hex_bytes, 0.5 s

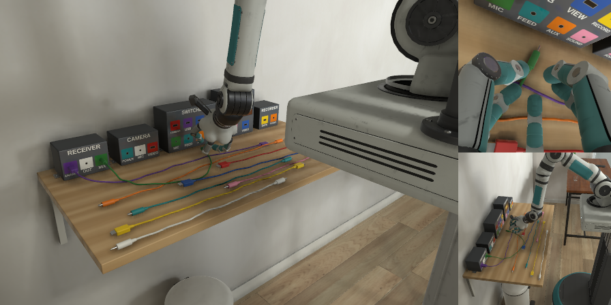R -55 361 977, -29 67 69, 96 23 17, 33, tips 0 -23 147, 21 0 147, 21 16 147, -14 19 147, -23 -6 147. Base. Camera 1336, 0 38 93, 100 -1 0

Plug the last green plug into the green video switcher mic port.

7EC83981480481F80FD3180080D8007E27B280379782080481A7E67F480A7F47F3800800800
